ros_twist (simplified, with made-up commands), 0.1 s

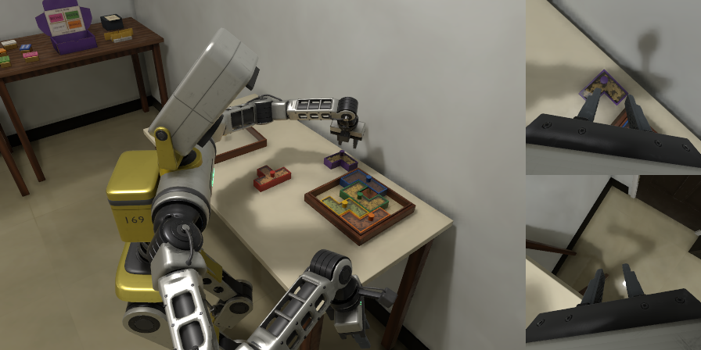R 430 -330 148, 40 -8 -91, -20 -98 0, 33. L 561 438 114, 20 40 -89, 89 -45 -1, 44. Base. Camera 208 -778 917, 3 79 -61, 100 -4 -1

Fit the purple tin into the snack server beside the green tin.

right_twist: {linear: {x: 0.000, y: 0.000, z: 0.000}, angular: {x: 0.00, y: 0.00, z: 0.00}}
right_gripper: {position: 0.033}
left_twist: {linear: {x: -0.036, y: 0.059, z: -0.045}, angular: {x: 0.01, y: -0.08, z: 0.67}}
left_gripper: {position: 0.044}
cmd_vel: {linear: {x: 0.000, y: 0.000}, angular: {z: 0.00}}
